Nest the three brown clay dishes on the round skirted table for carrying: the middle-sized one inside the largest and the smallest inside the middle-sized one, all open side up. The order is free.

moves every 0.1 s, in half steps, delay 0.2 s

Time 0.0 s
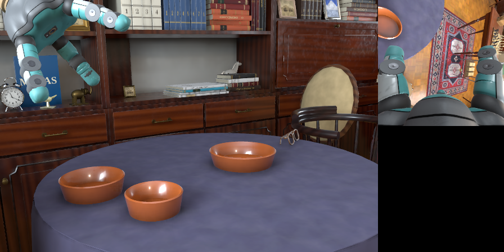C511 R461501378567573489516472405133t500420620i570540620m430540620e349400348

hold
R500504500e500506500
R500518500e500518500
R500534500e503532501
R500548500e508540503
R500552500e510542505
R500546500e505542502
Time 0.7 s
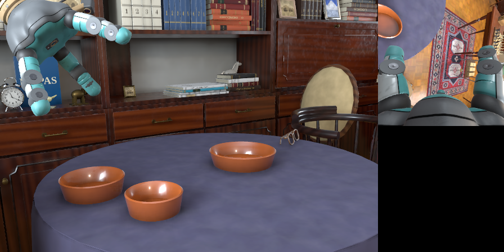C511 R461506378567573489516472405133t500420620i570540620m430540620e350404349

R500540500e500542500
R499536498e492542497
R500524500e484540493
hold
hold
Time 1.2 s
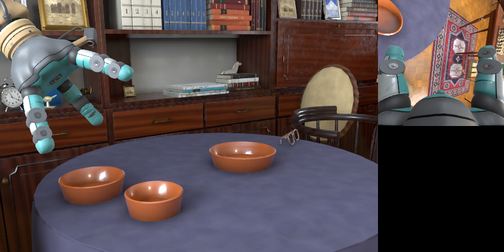C511 R461518378567573489516472405133t500420620i570540620m430540620e351415349

hold
hold
hold
R504504509500492500500t500503500i497498500m503498500
R509508522501484502500t500507500i494497500m506497500
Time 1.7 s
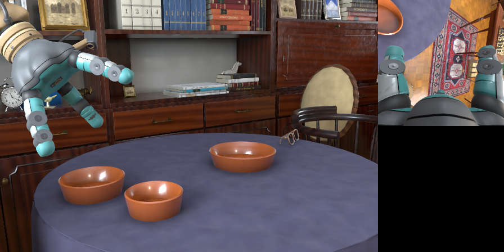C511 R461518378567573489516472405133t500420620i570540620m430540620e349418348

R512514532501476502500t500509500i492495500m508495500
R513516538501470502500t500511499i491495499m509495499
R512518542501466502500t500511499i491495499m509495499
R512520547501464502500t500511499i491495499m509495499
R510520548501464504500t500511500i491495500m509495500
